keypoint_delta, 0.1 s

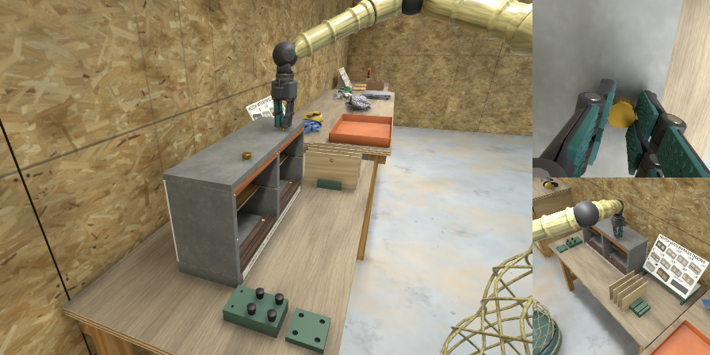R 60 279 1102, -2 100 0, 85 2 -53, 22. Base. Camera 632, -1 42 91, 100 1 0

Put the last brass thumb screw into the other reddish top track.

R499504501524500489482498507 B500500500
